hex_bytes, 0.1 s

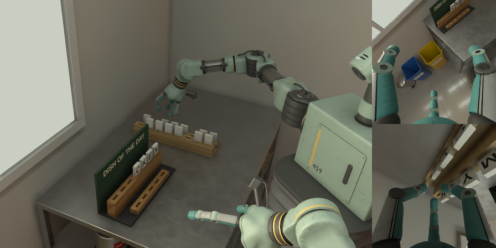R -39 863 1449, -36 92 15, -38 0 -92, 32, tips 0 -25 146, 21 12 147, -21 12 146. L 114 628 558, -58 64 49, 61 -5 79, 142, tips 0 82 147, 71 -41 147, -71 -41 147. Base. Camera 991, 3 54 84, 100 -6 0

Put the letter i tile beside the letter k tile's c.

8347FB881800800800C57800800800800800800800800800800800800800800800000800800800800800800800800800800800800
